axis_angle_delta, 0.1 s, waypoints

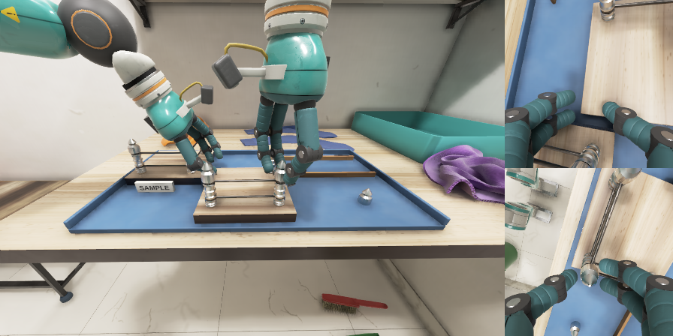R 404 -46 94, 1 0 -100, 93 37 0, 23, tips 0 -21 146, 12 19 146, -12 19 147. L 515 80 51, 25 -43 -87, -97 -7 -25, 28, tips 0 23 145, 12 -22 147, -12 -22 147. Base. Head -1 28. Camera 192 -1 203, 89 -1 -46, -1 -100 0

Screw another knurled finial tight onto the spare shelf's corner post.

right position: 0.1 0.0 0.0; rotation: 0.00 0.00 1.00 27.2; gripper: 2.3; thumb: 0.0 0.1 0.0; index: 0.0 0.0 0.0; middle: 0.0 0.0 0.0
left position: 0.0 0.1 -0.3; rotation: 0.54 -0.43 0.72 0.4; gripper: 3.2; thumb: 0.0 0.3 0.1; index: 0.0 0.0 0.0; middle: 0.0 -0.1 0.0
base: 0.0 0.0 0.0
head: 0.0 -0.1
